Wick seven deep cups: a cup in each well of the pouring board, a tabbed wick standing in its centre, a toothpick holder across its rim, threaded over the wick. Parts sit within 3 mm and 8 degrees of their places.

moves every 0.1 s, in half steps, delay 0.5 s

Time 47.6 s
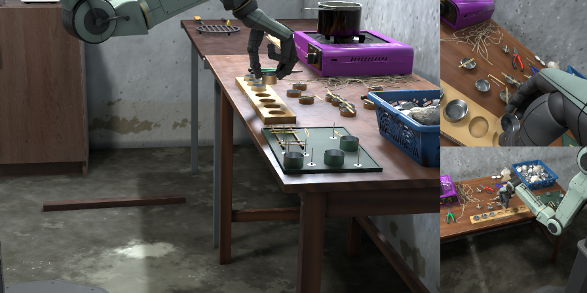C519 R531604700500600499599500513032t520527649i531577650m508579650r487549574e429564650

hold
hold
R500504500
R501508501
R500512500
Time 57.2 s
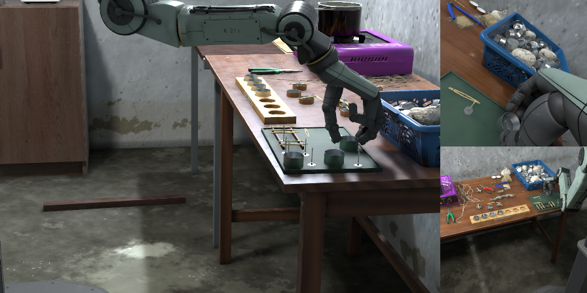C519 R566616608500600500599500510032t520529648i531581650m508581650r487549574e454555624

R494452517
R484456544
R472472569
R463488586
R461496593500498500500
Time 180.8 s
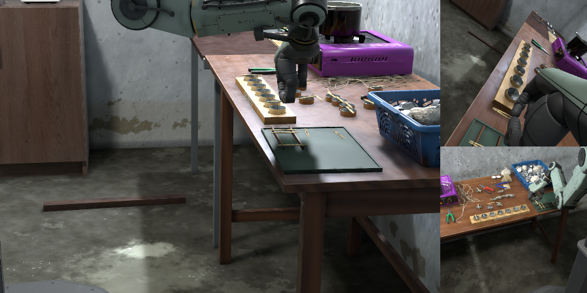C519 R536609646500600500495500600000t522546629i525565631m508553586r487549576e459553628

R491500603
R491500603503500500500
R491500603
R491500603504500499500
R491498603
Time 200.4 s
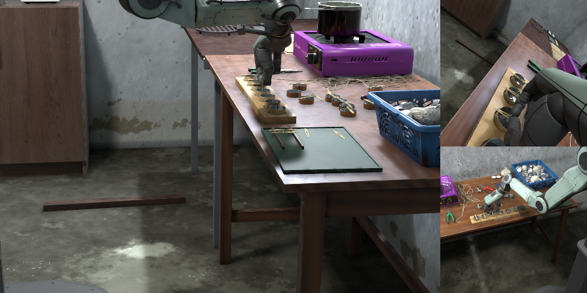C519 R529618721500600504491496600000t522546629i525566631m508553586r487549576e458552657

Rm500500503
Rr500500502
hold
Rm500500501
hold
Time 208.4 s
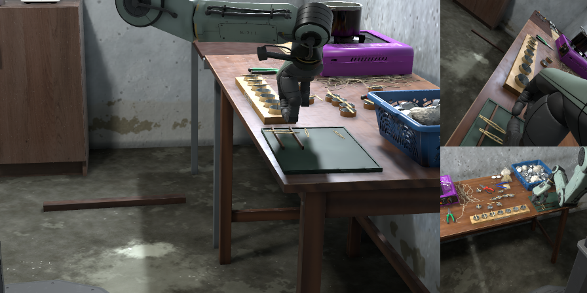C519 R537617635500600500494500600000t522542628i524570631m508552589r487548579e461551625

hold
hold
R499510501
R499520501
R500522500
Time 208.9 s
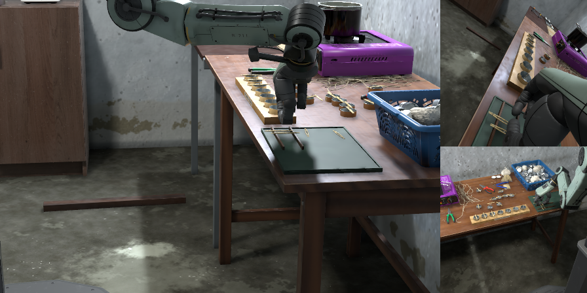C519 R535617631500600500499500600000t522542628i524570631m508552589r487548579e458553623

R503516500
R500510500
R500506500
hold
R499504501
Rt500501501i500498500
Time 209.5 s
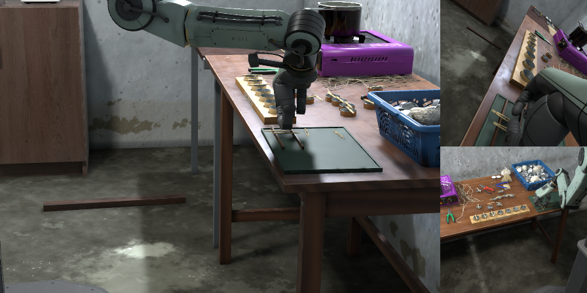C519 R535621631500600500499500600000t522542628i524570631m508552589r487548579e458553623

Rt500504501i501495500
Ri501495500
Rt500503501i501495500
Rt500498501i500499500
Rt500499500i500498499m500500499r500500499
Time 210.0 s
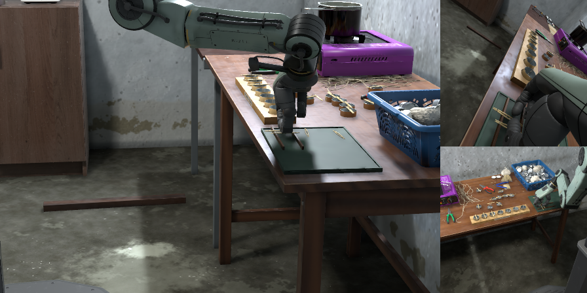C519 R535622631500600500499500600000t522543628i524570631m508552589r487548579e458552623

Ri500498498m500500497r500500498
Rt500501500r500501497
Ri500498499m500500497
Rr500500498
R499498499r500500499
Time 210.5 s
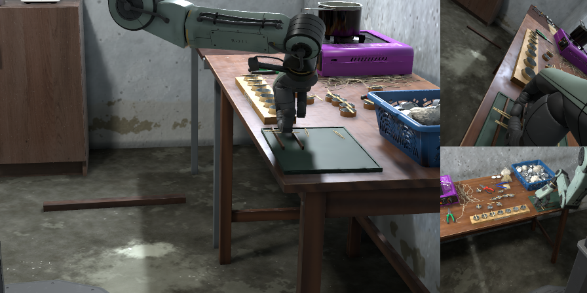C519 R535622631500600500499500600000t522546629i525566632m508552589r487548579e458552623

R500494497
R501488499
R500486500
R499488501
R499490501
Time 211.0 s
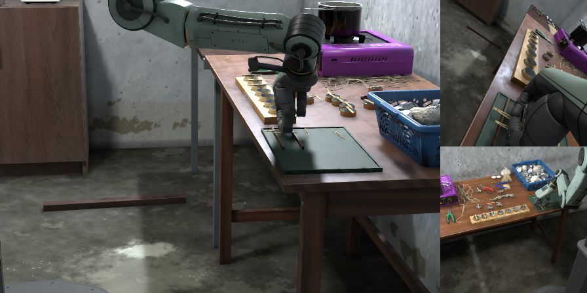C519 R535622631500600500499500600000t522546628i525566631m508552586r487549576e458552623

hold
hold
hold
R500480503
R501462510
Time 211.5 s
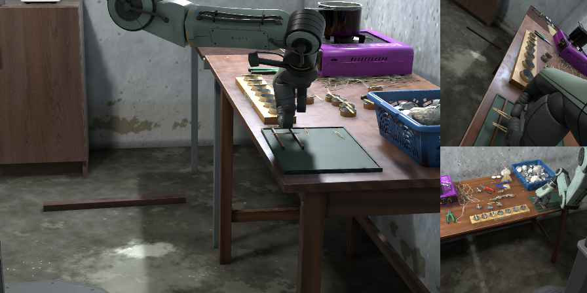C519 R535619631500600500499500600000t522546629i525565631m508552585r487549576e458553623

R499458537
R496462565
R495478588501498501500
R497494600503496500500
R496500606
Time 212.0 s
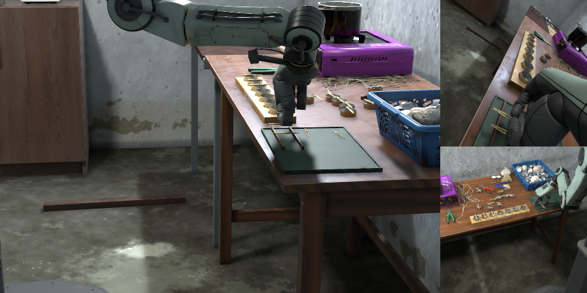C519 R535617631500600500499500600000t522546629i525565631m508552585r487549576e458553623

R496500603503498500500
R494500603506496500500
R495500605
R495500605503498500500
R496500603503498500500
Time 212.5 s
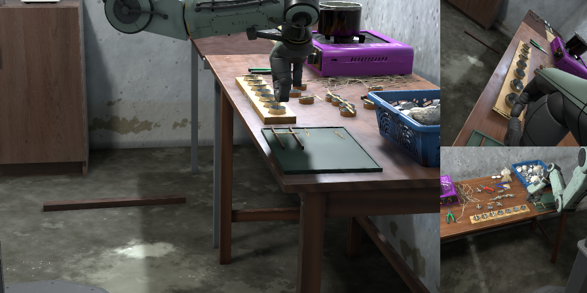C519 R534609650500600500498500600000t522546629i525565631m508552585r487549576e455555631

R497500600504498499500
R495500593504498499500
R497502581
R500502564
R499506545
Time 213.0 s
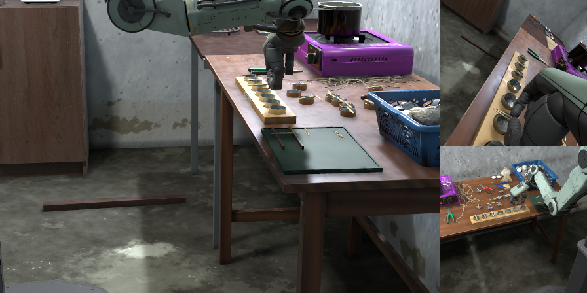C519 R532609679499600502495498600000t522546629i525565631m508552585r487549576e453556641

R499510528
R498508513
R500502503
hold
hold
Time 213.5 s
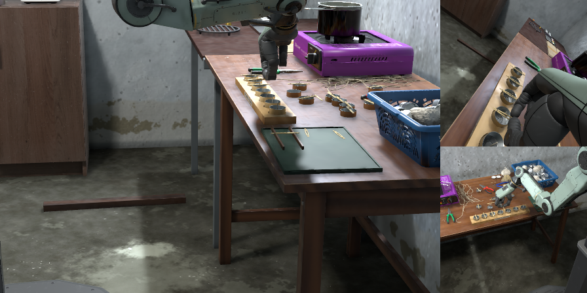C519 R531610704500600504494496600000t522546629i525565631m508552585r487549576e455555650

R501506499
R500512497
R499512499
R500512500
R500510500
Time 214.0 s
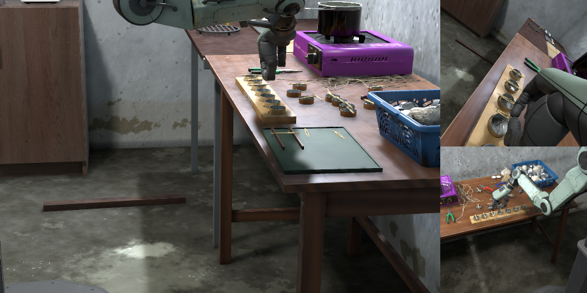C519 R530611707500600504494496600000t522546629i525565631m508552585r487549576e455554651

R500508500
R500506500
R500504500
hold
hold
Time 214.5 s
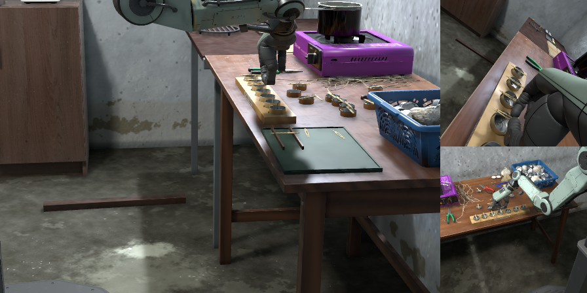C519 R531614707500600504494496600000t522546629i525565631m508552585r487549576e455554651

R500504500
R500508500
R500510500
R500508500
R503506500
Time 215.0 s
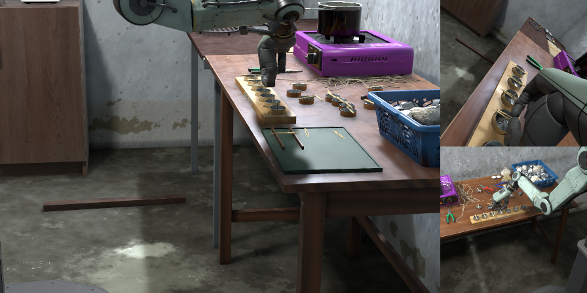C519 R531615707500600504494496600000t522546629i525565631m508552585r487549576e455554651

R503504500i500499500
R500502500t500501500
Rt500499500i500501500
hold
Rt500498500i500502500
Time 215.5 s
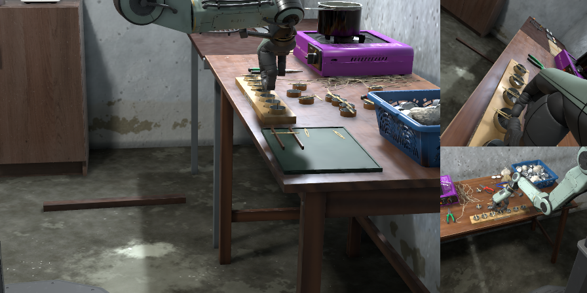C519 R531617707500600504494496600000t522546629i525565631m508552585r487549576e456554651

Rt500496500i499505500m500500502r500500502
Rt500498500m500500503r500499503
hold
Rm500500502
hold
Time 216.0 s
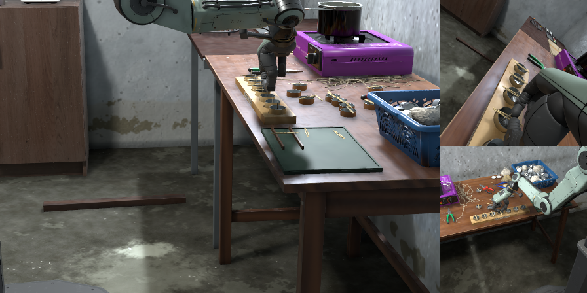C519 R531618707500600504494496600000t522545629i525566631m508552585r487549576e456554651

hold
R500496500
R500492500
R500486500r500500501
R500480497
R500472480
R504468458m500500501
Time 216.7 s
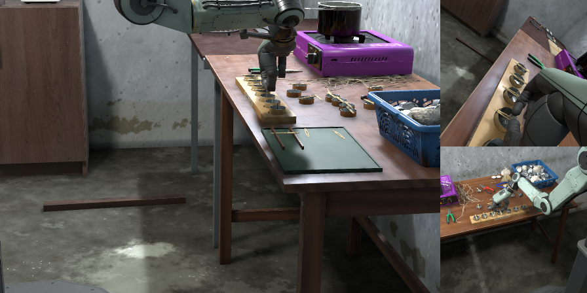C519 R531618707500600504494496600000t522543629i524571631m508552589r487548579e456554651

R506478431
R506492408499500501500
R508500398
R509500397
R508500395496500501500
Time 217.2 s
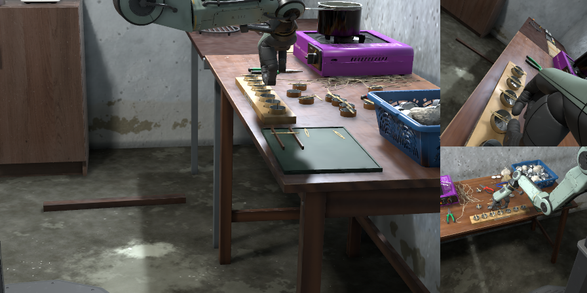C519 R531613706500600504494496600000t522543629i524571631m508552589r487548579e455554650

R508500395
R509500394497500500500
R509500394497500500500
R509500397496502501500
R509500397
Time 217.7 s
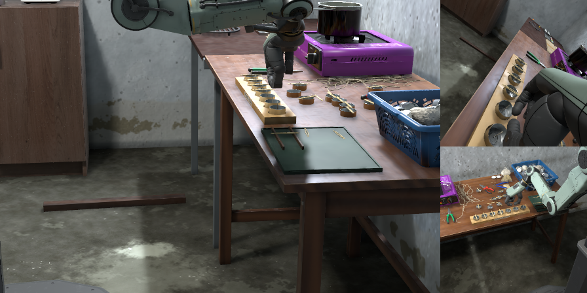C519 R533610681500600504494496600000t522543629i524571631m508552590r487548579e455556641

R509502400496500501500
R508504407
R506516425497500500500
R504528446
R502532470
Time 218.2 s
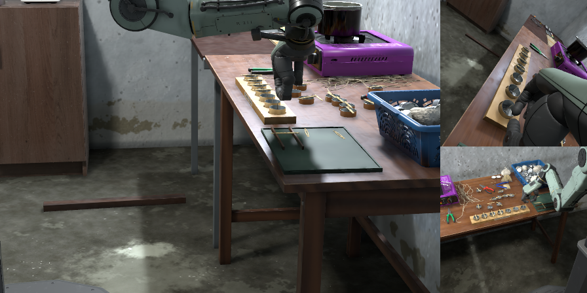C519 R536610652500600502495498600000t522543629i524571631m508552590r487548579e457554631

R502526490
R500516500
hold
R500500500
hold
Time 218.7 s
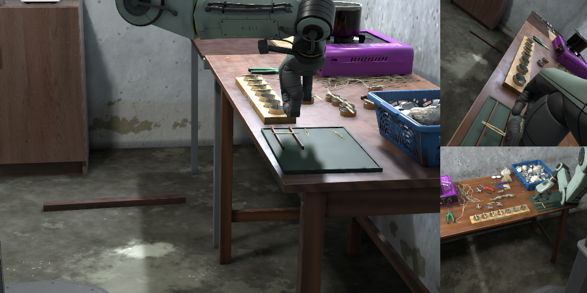C519 R538614629499600501495499600000t522543629i524571631m508552590r487548579e462550621

hold
R500510500
R499518499
R499518499
R501516499
R501512499
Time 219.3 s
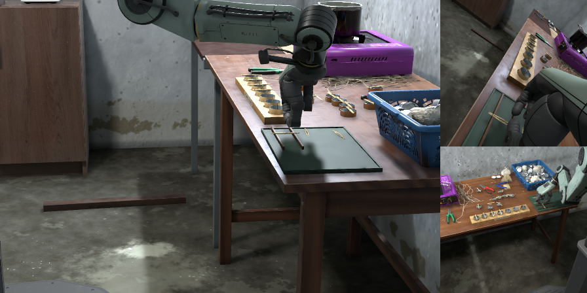C519 R538618628500600500495500600000t522543629i524571631m508552590r487548579e463549621

R500506500
R500502500
hold
Rt500502500i500497500
Rt501505500i501494500
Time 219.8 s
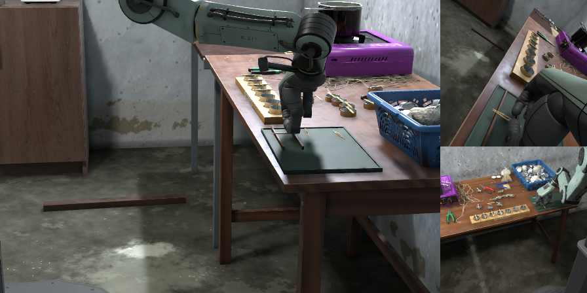C519 R538622627500600500495500600000t522543629i524571631m508552590r487548579e464549621

hold
Rt500504500i501494499
Rt500500499i500499499
Ri500498499m500500498r500500499
Rm500500497r500501497
Rt500502499m500500497
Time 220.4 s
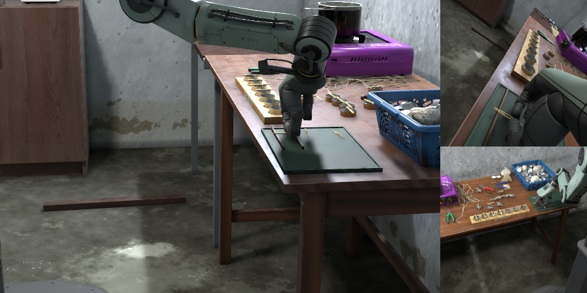C519 R538622627500600500495500600000t522545629i524568631m508552590r487548579e464548620

Rm500500497
hold
R500496500
R500492500
R500488500
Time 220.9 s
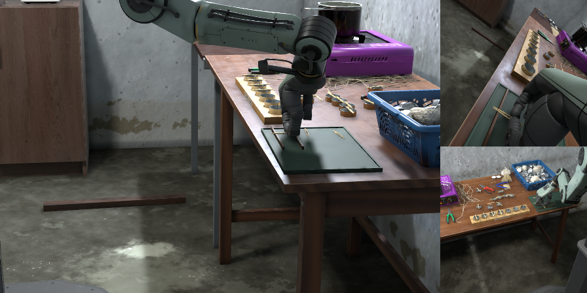C519 R538622627500600500495500600000t522546629i525565631m508552588r487548578e464548620

R499486501
R499488501
R500490500
hold
hold
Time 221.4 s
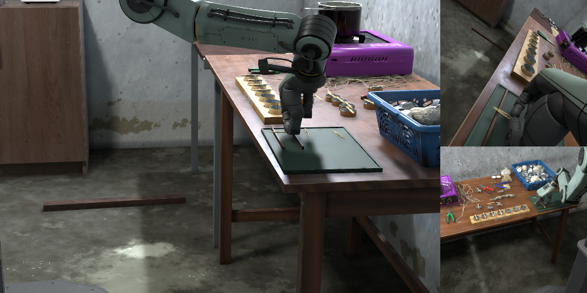C519 R538622627500600500495500600000t522546629i525565631m508552585r487549577e464549621

hold
R500480503
R500460511
R498456538
R494464569500498500500
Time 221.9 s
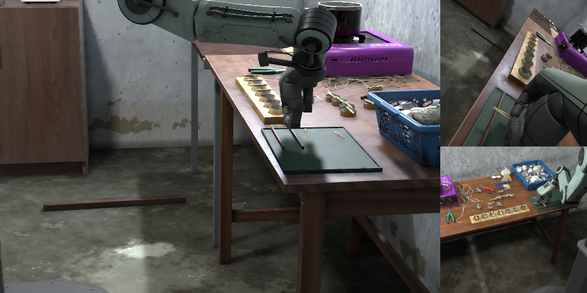C519 R538619627500600500495500600000t522546629i525565631m508552585r487549577e463549621

R494478592503498500500
R494494603503498500500
R494500606503498500500
R492502607504498502500
R494500606506498500500
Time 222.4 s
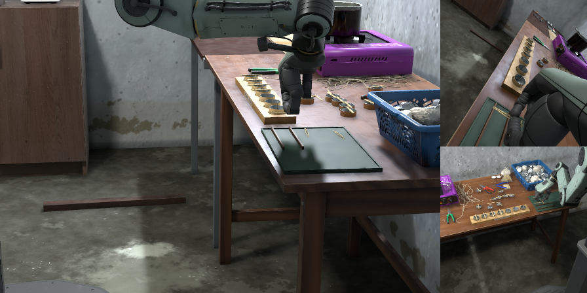C519 R537611633500600500495500600000t522546629i525565631m508552585r487549576e462551623

R492500605504498499500
R492500602503498500500
R494500595503498500500
R495502582
R496504568
